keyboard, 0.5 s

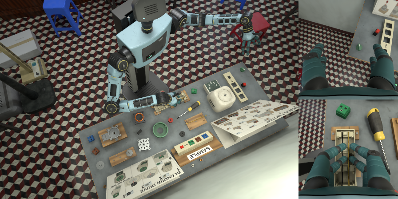R 189 1204 440, 56 79 25, 41 0 -91, 7, tips 19 -11 131, 19 11 131, -19 10 131, -19 -11 131. L 719 1086 786, 44 74 -50, -75 0 -66, 112, tips 19 66 131, 19 -66 131, -19 -66 131, -19 66 131. Base. Camera 2043, -1 94 34, 100 1 0

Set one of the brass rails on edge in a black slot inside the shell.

R> d11 r39 s12 z6 thumb 0 -3 0 index 0 3 0 middle 0 6 0 ring 0 -3 0
